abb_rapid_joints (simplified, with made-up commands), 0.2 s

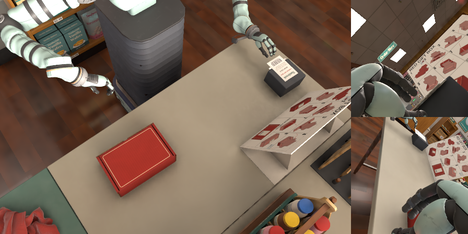R joints -26 74 33 123 128 -80 -19, 310 -390 187, 0 0 -100, 57 82 0, 26, tips 13 20 105, 18 59 105, 3 58 105. L joints 12 52 -38 98 -70 -46 143, 532 302 77, 86 -6 -50, -50 3 -86, 24, tips 13 -21 104, 18 -57 105, 4 -58 105. Torso joints 254. Base. Camera 912 -542 1123, -34 28 -90, 62 78 1
T_ROB_R: MoveAbsJ [-26.2,74.2,32.8,123.1,127.7,-80.2,-18.8], v10, fine, tool0;
T_ROB_R: g_MoveTo 25.9;
T_ROB_R: Set_thumb [12.7,20.1,104.7];
T_ROB_R: Set_index [17.9,58.9,105.5];
T_ROB_R: Set_middle [3.4,58.4,105.1];
T_ROB_L: MoveAbsJ [12.0,51.9,-37.8,98.5,-70.1,-45.7,142.6], v10, fine, tool0;
T_ROB_L: g_MoveTo 23.8;
T_ROB_L: Set_thumb [12.8,-21.2,104.3];
T_ROB_L: Set_index [17.7,-57.2,105.2];
T_ROB_L: Set_middle [3.6,-58.0,105.2];
Set_torso [254.1];
Set_base [0.0,0.0,0.0];

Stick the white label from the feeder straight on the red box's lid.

T_ROB_R: MoveAbsJ [-26.2,74.2,32.7,123.1,127.7,-80.2,-18.8], v10, fine, tool0;
T_ROB_R: g_MoveTo 25.5;
T_ROB_R: Set_thumb [12.8,20.3,104.7];
T_ROB_R: Set_index [18.1,58.6,105.7];
T_ROB_L: MoveAbsJ [14.5,50.9,-38.0,95.8,-70.3,-44.4,142.7], v60, fine, tool0;
T_ROB_L: Set_thumb [12.9,-20.7,104.6];
T_ROB_L: Set_index [17.7,-58.0,105.5];
Set_base [0.0,0.2,0.0];
